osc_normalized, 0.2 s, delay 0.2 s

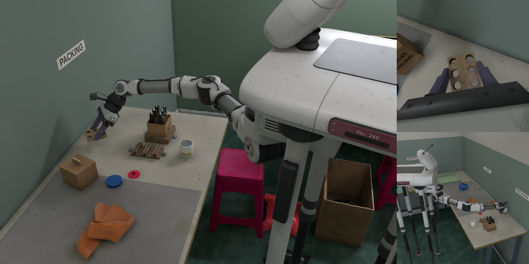R 972 4 64, 36 53 -77, 83 -55 1, 62. Base. Camera -57 791 915, 45 -68 -57, -84 -54 -2

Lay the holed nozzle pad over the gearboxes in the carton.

[-0.151, -0.151, 0.155, 0.006, 0.002, 0.206, -0.10, 0.000, 0.000, 0.000]
